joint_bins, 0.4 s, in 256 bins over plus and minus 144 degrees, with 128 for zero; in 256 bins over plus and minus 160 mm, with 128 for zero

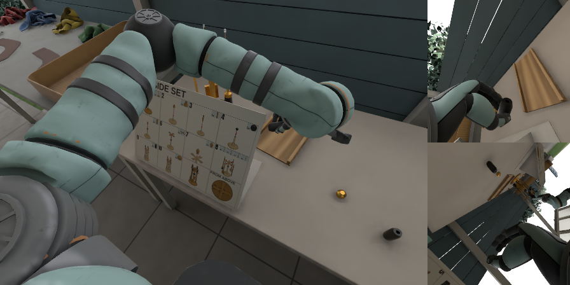R joints -23 64 17 117 -16 13 -19, 461 -439 228, 97 -26 -1, 26 96 -5, 16, tips 13 25 105, 20 54 105, 6 53 105. L joints 101 43 -89 109 101 -127 149, 516 116 206, 0 28 -96, -93 -35 -10, 17, tips 13 -25 104, 18 -54 105, 3 -53 105. Torso joints 201. Base. Head 32 44. Camera 152 43 598, 48 39 -79, 52 -85 -9

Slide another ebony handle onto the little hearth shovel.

128 128 128 128 128 128 128 50 128 128 128 128 128 128 128 128 128 128 137 136 126 123 136 122 5 128 128 128 128 128 128 128 128 128 128 128 128 128 128 128
